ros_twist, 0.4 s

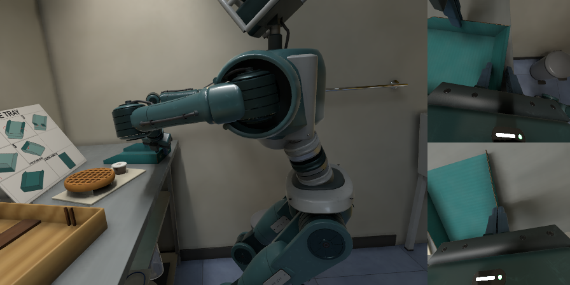R 647 -257 845, 28 4 -96, 16 -99 0, 1. L 524 -178 832, 23 -63 -74, -97 -15 -18, 30. Base. Camera -39 760 1147, 31 -91 -26, -95 -31 -6

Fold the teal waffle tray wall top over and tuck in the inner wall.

right_twist: {linear: {x: 0.000, y: 0.000, z: 0.000}, angular: {x: 0.00, y: 0.00, z: 0.00}}
right_gripper: {position: 0.001}
left_twist: {linear: {x: 0.011, y: 0.000, z: -0.008}, angular: {x: 0.10, y: 0.89, z: 0.00}}
left_gripper: {position: 0.029}
cmd_vel: {linear: {x: 0.000, y: 0.000}, angular: {z: 0.000}}
